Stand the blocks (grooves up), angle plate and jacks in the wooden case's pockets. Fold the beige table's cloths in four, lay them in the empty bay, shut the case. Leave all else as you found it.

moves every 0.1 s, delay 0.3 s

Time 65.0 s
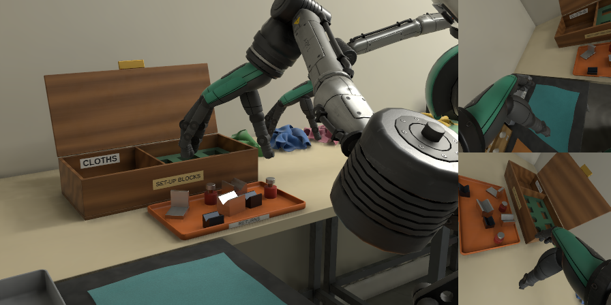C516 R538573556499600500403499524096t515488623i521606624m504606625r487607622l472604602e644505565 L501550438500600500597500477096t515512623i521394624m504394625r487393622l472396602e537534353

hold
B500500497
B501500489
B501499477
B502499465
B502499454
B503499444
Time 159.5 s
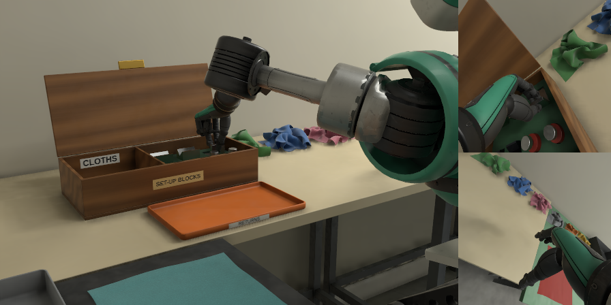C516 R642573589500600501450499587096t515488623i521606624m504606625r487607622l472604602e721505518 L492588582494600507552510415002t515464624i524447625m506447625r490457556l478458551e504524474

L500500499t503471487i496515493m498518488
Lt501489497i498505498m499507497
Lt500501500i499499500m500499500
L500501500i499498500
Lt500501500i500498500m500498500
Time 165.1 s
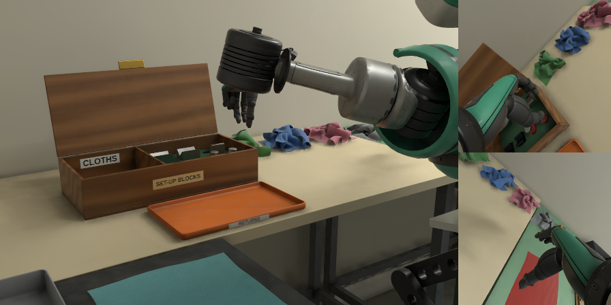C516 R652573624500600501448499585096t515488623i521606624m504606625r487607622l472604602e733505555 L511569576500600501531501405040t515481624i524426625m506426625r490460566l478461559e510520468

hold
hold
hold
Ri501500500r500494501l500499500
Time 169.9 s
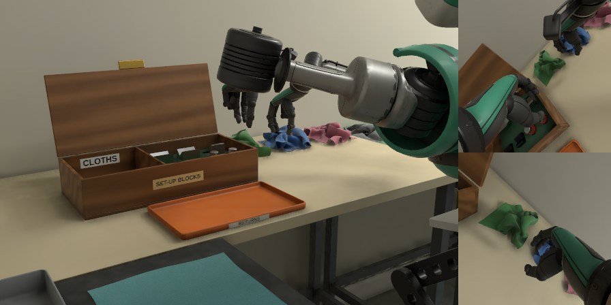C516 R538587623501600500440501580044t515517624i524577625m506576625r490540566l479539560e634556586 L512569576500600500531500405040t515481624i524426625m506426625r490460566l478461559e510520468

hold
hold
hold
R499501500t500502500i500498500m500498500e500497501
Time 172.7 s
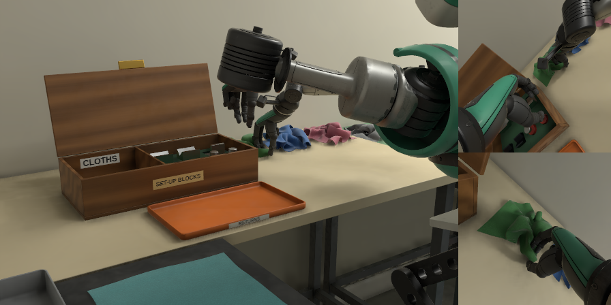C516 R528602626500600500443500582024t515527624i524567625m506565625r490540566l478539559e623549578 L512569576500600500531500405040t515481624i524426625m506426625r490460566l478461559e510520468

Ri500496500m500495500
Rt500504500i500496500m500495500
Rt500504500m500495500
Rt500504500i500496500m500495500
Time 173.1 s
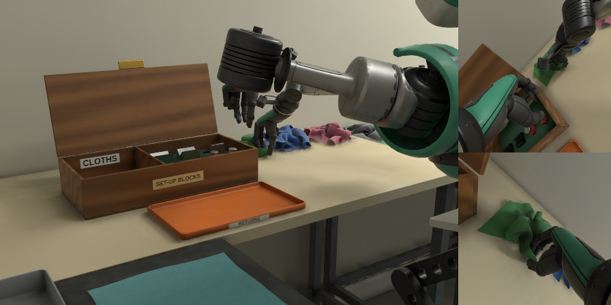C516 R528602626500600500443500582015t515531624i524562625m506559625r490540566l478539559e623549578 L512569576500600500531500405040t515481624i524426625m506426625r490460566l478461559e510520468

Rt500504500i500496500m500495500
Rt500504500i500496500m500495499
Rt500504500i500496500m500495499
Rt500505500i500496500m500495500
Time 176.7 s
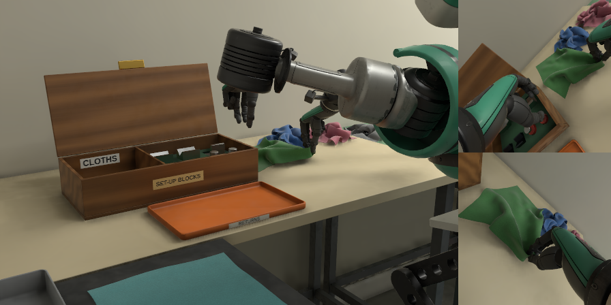C516 R560597611500600500447500585000t515540625i525550625m507549626r490543556l478542551e658549598 L512569576500600500531500405040t515481624i524426625m506426625r490460566l478461559e510520468

R509500497
R504499498
hold
R501500500
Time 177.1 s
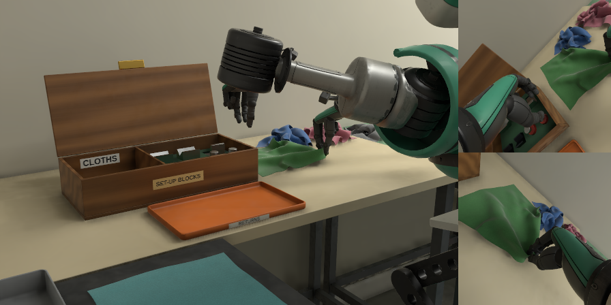C516 R568597609499600500447499585000t515540625i525550625m507549626r490543556l478542551e667550599 L512569576500600500531500405040t515481624i524426625m506426625r490460566l478461559e510520468

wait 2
R502500499 L502500499t500499500m500501500
R504500498 L505500499t500494499i500503499m500503499r500500499
R508500497 L510501498500499500500t500498500i500502500m500502500r500501500
R512500495 L515501498t500495500i500502500m500502500r500500499
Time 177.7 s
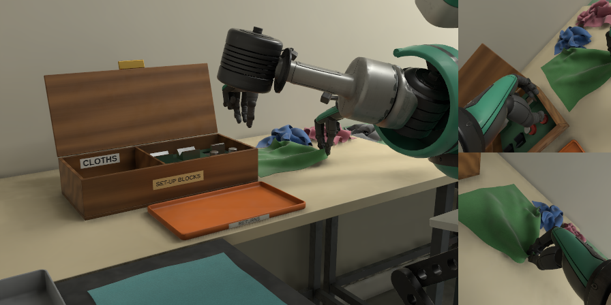C516 R569597608499600500447500585000t515540625i525550625m507549626r490543556l478542551e668550599 L512569576500600500531500405040t515481624i524426625m506426625r490460566l478461559e510520468

R517500493 L520502497500498500500t500502500m500500501r500500501
R520500492 L524502496500498500500
R522500492e519497500 L526503495500497500500
R522501491e519496500 L527503495i500499500
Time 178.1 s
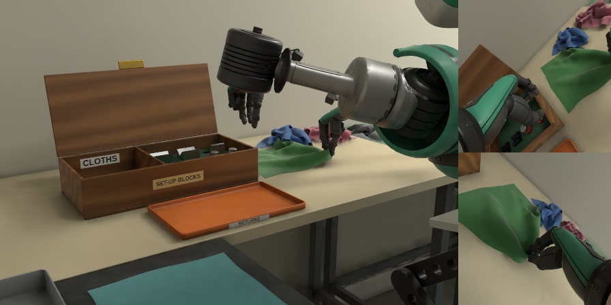C516 R573597607500600500447499585000t515540625i525550625m507549626r490543556l478542551e670550600 L516570576500600501532501405033t515476624i524428625m506428625r490460565l478461559e510520467

R522501491 L527504495499498500500m500500499
R522501491 L526504495499498500500
R523500492 L526503496500497499500
R523501492 L526503496500497499500e502492506
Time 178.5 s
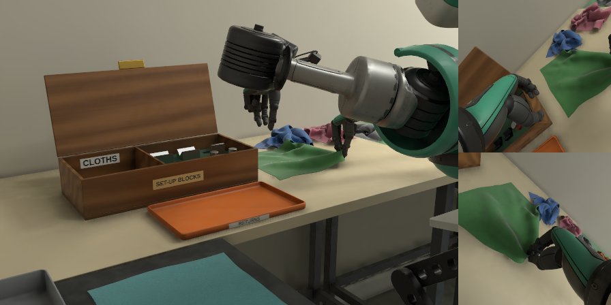C516 R581598603499600500447499585000t515540625i525550625m507549626r490543556l478542551e678550600 L526571574500600501535501406036t515479624i524428625m506428626r490460566l478461559e510519468

R522501491 L526505495499497500500
R522501491 L524507495499497500500
R522502491 L523511495500496500500
R522501492 L522512495500495500500
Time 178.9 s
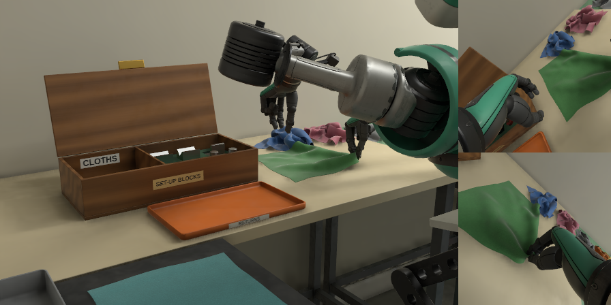C516 R590598600499600500447499585000t515540625i525550625m507549626r490543556l478542551e687550599 L537573572500600500539500408036t515479624i524427625m506428625r490460566l478461559e510517470

R522500492 L521514494500494500500
R522500492 L520516494500493500500
R519501492 L517515494500494500500
R515501494 L513512496499495500500
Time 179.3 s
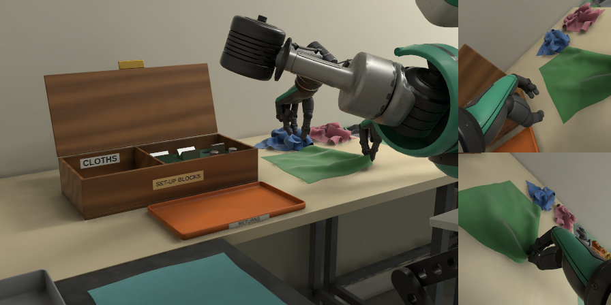C516 R599598597499600500447499585000t515540625i525550625m507549626r490543556l478542551e695549597 L546577570500600500545500410036t515479624i524427625m506428625r490460566l478461559e511515474

R510501496 L508508497
R506500498 L505505498500498500500
L503502499
Le501497501
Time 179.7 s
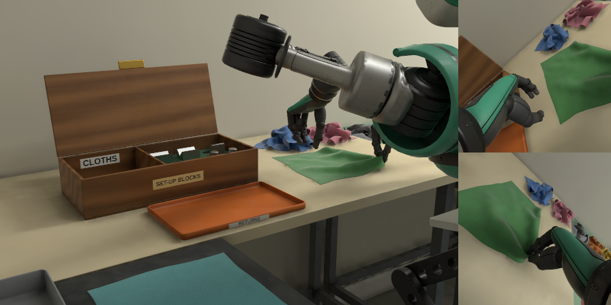C516 R606599594499600500447499585000t515540625i525550625m507549626r490543556l478542551e703549594 L552582568500600500552500414036t515479624i524427625m506428625r490460566l478461559e512515480

hold
hold
hold
L501501500
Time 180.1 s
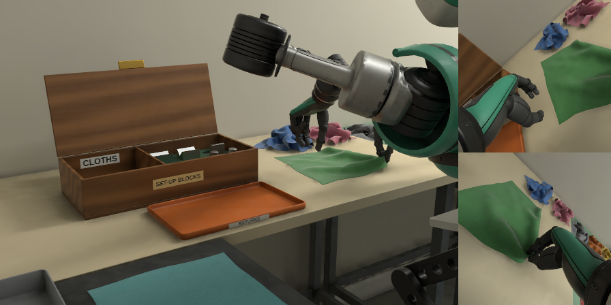C516 R607599594499600500447500585000t515540625i525550625m507549626r490543556l478542551e704549593 L553583568500600500553501415036t515479624i524427625m506428625r490460566l478461559e512515482

L502504499500501500500t501492499i499503499m500503499r500500499
L504509499500502500500t500499500i500502500m500501500
L505514500500503500500t501494500i500503500m500503500
L508520500500504500500t501486497i500507499m500507498r500500497l501499498
L510524499500504500500t500499500i500500501m500500501r500500501l500499500
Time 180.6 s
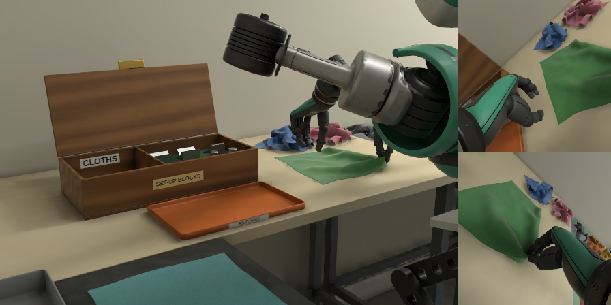C516 R607599594500600500447500585000t515540625i525550625m507549626r490543556l478542551e704549594 L553584567500600500552500414032t515476624i523429625m506429624r490460566l478461559e512515482

L511527499500505500500t499505501i500498501m500498501r500500501l500500501e501506512
L511526499500505500500
L508523500i500499500
L504518499500502500500
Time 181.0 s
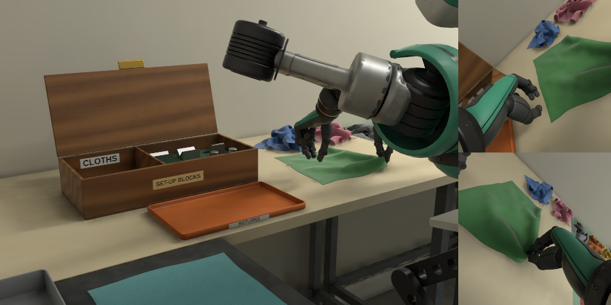C516 R607599594500600500447500585000t515540625i525550625m507549626r490543556l478542551e704549594 L557593567500600500547500412022t516469623i524432625m506432624r490460565l479461558e512518485

L501513500
L500508500
hold
hold
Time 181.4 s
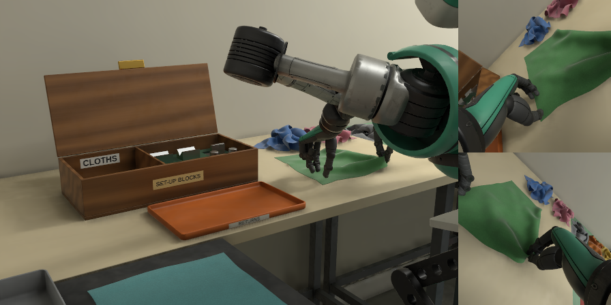C516 R607599594500600500447500585000t515540625i525550625m507549626r490543556l478542551e704549594 L559601567500600500543500410031t515476624i524430626m506430625r490460566l478461560e512521489

hold
L500500499
L500502500
L500503500
L501503500
L500503500
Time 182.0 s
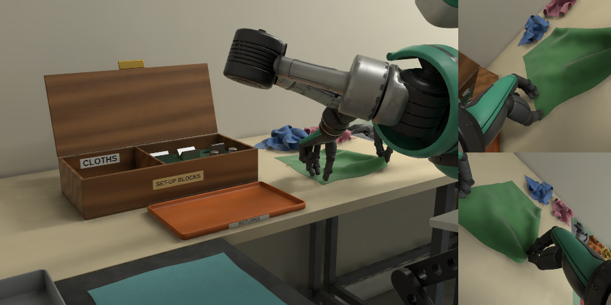C516 R607599594500600500447500585000t515540625i525550625m507549626r490543556l478542551e704549594 L559603567500600500543500410031t515476624i524430626m506430625r490460566l478461560e512522490

L500503500
L500504499t500495500i500505500m500505500
hold
L500503499i500505500m500505500
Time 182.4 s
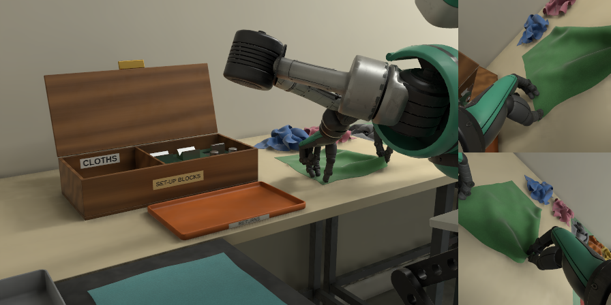C516 R607599594500600500447500585000t515540625i525550625m507549626r490543556l478542551e704549594 L559604567500600500543500410031t515476624i524430625m506430625r490460566l478461560e512522490

Lt501495500i500506500m500505500
Lt501496500i500505500m500505500
Lt501496500i500506500m500505500
Lt500496500i500506500m500505500
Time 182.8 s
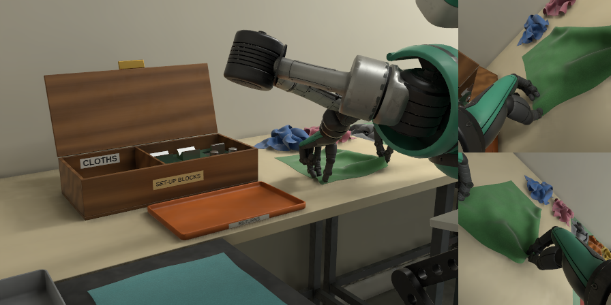C516 R607599594499600500447499585000t515540625i525550625m507549626r490543556l478542551e704549594 L560604567500600500543500410023t514473624i524434625m506435625r490460566l478461560e512523490

L500502500t500495500i500506500m500505500
Lt500495500i500506500m500505500
L499503500t500495500i500506500m500505500
Lt500495500i500506500m500505500
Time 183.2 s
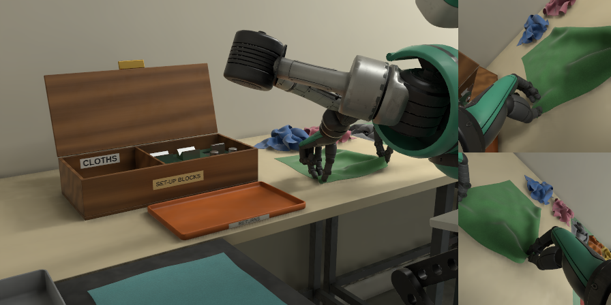C516 R607599594500600500447500585000t515540625i525550625m507549626r490543556l478542551e704549594 L560604567500600500543500410013t515469624i524441626m506441625r490460566l478461560e512523490

L500503499t500494500i500506499m500505500
L500503499t500493500i500506499m500505500
Lm500506500
Lt502481493i497510496m499509496r500500499l501500499
